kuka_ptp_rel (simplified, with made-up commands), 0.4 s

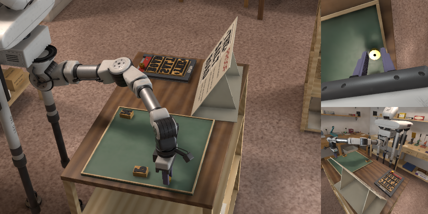R joints -3 103 102 59 72 86 -53, 834 -290 36, 0 -1 -100, -1 -100 1, 30. Torso joints 612. Base. Camera 1181 -1363 1226, -25 75 -61, 96 28 -5

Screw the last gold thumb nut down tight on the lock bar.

PTP_REL {A1 0.05, A2 0.56, A3 -0.31, A4 -0.23, A5 -0.29, A6 0.62, A7 0.11}
GRIP(15.0)
